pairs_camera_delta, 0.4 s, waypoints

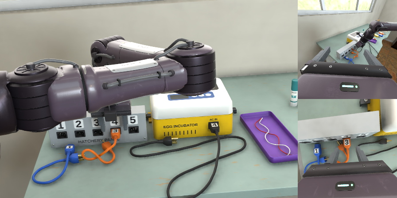R -102 80 1254, 4 66 75, 100 -7 0, 54. L -439 -74 1026, 72 -7 69, 68 27 -69, 110. Camera 686, -6 -90 -42

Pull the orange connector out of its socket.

R: position x=+1 y=+24 z=+37 rotation rx=+0.3 ry=-0.4 rz=-0.4 | L: position x=+0 y=+0 z=+0 rotation rx=+0.1 ry=+0.0 rz=+0.0
